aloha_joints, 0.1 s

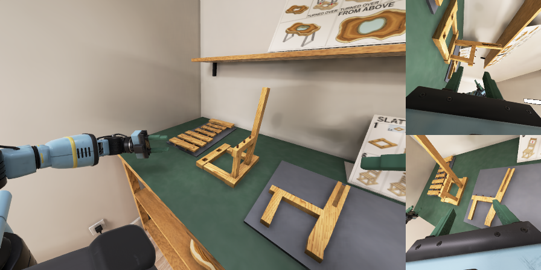R joints 109 27 -41 113 -113 90 50, 548 -58 279, 56 55 -63, 47 -83 -30, 85. L joints 115 104 -100 95 13 55 -20, 457 517 151, 72 -69 1, -1 1 100, 46. Torso joints 343. Base. Head 43 26. Camera 202 63 435, 66 61 -44, 68 -73 0
[2.007, 1.823, -1.743, 1.659, 0.220, 0.963, -0.355, 0.42, 1.909, 0.469, -0.713, 1.967, -1.966, 1.575, 0.872, 0.78, 0.343, 0.000, 0.000, 0.000, 0.751, 0.455]

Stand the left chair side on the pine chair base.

[2.007, 1.823, -1.743, 1.658, 0.220, 0.963, -0.355, 0.42, 1.917, 0.386, -0.833, 1.940, -2.077, 1.627, 0.982, 0.72, 0.343, 0.000, 0.000, 0.000, 0.750, 0.455]
